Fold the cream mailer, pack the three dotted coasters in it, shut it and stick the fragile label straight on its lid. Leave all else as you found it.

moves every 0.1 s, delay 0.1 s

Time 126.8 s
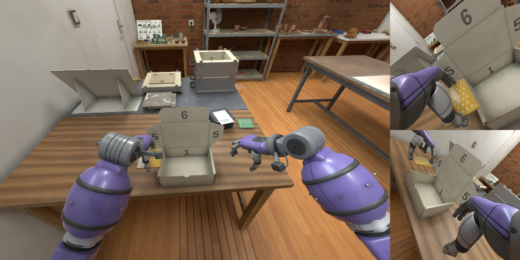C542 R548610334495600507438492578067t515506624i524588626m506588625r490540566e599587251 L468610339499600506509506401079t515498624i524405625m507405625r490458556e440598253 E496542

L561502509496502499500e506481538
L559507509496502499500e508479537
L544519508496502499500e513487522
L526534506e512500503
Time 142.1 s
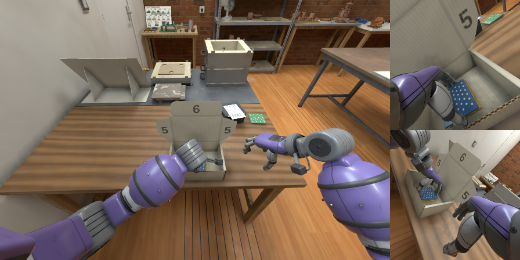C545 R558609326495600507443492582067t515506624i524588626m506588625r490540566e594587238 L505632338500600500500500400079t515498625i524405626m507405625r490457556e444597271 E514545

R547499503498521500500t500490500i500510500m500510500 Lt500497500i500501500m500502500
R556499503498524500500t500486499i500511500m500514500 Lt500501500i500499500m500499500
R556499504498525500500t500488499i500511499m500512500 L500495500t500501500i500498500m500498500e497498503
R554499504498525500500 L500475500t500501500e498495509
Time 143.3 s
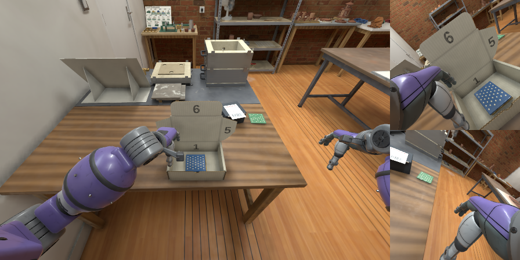C545 R628608331499600500545500589096t515490623i524603625m506603625r490540566e603579239 L478606333505598517484518403089t515505625i524402625m507401625r490460565e410587262 E514545

L445495489510509498500r500500501e432447457
L451495490509508499500e442437465
R499500501 L461495491507507499500e461447468
L464497493506507498500e479468461
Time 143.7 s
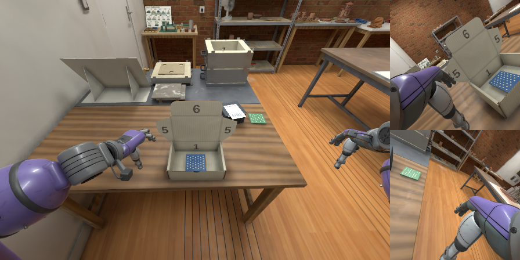C545 R631607331500600500549500587096t515490623i524603625m506603625r490540566e603578239 L457603330511595530473531409090t515505625i524401626m507401625r490460566e386563245 E514545

L458498492507508498500e489483449
L451496490509508499500e494483446
L462496492507505499500e497485463
L482498497504502500500
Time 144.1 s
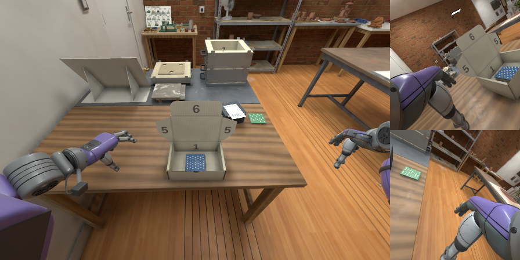C545 R631607331500600500549500587096t515490623i524603625m506603625r490540566e603578240 L440601326517591538464542417089t515505625i524401626m507401625r490460566e383555226 E514545

L496500501
hold
hold
B502498505
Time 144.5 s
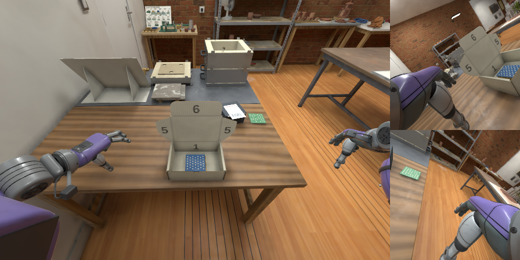C545 R631608331500600500549500587096t515490623i524603625m506603625r490540566e603578239 L439601326517591539463542417089t515505625i524401626m507401625r490460566e383555225 E514545

B505493517
B511488533
B516482548
B519478558
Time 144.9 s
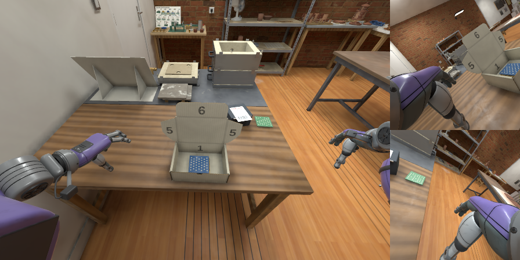C545 R631607331500600500549500587096t515490623i524603625m506603625r490540566e603578240 L439601326517591539463542417089t515505625i524401626m507401625r490460566e383555225 E514545

B522476566
B524475571
B524475570
B523476567
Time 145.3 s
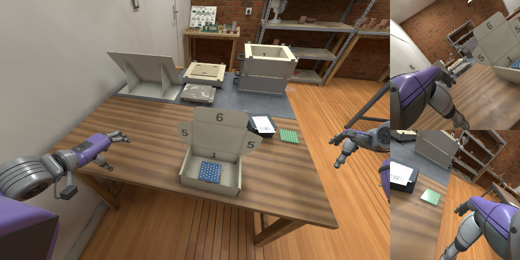C545 R631608331500600500549500587096t515490623i524603625m506603625r490540566e603578239 L439601326517591539463542417089t515505625i524401626m507401625r490460566e383555225 E514545

B520478561
B516482549
B511487536
B507492522
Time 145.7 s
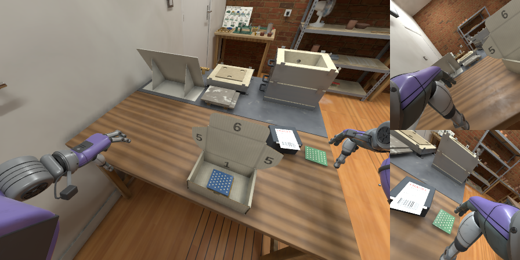C545 R631608331500600500549500587096t515490623i524603625m506603625r490540566e603578239 L439601326517591539463542417089t515505625i524401626m507401625r490460566e382555225 E514545

hold
hold
hold
hold
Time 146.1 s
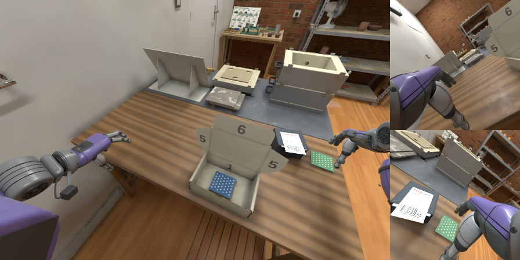C545 R631607331500600500549500587096t515490623i524603625m506603625r490540566e603578239 L439601326517591539464542417089t515505625i524401626m507401625r490460566e383555225 E514545

hold
R512508514
R522515526
R523522528
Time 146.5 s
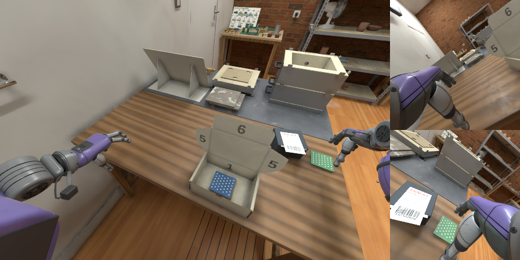C545 R635611337500600500549500587096t515490623i524603625m506603625r490540566e602576246 L439601326517591539463542417089t515505625i524401626m507401625r490460566e383555225 E514545

R519526522
R512531513
R504532505
R500521501
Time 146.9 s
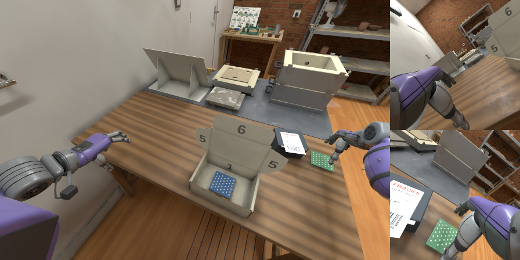C545 R641623343500600500549501587096t515490623i524603625m506603625r490540566e599573254 L439601326517591539463542417089t515505625i524401626m507401625r490460566e383555225 E514545

R500508500
hold
hold
hold
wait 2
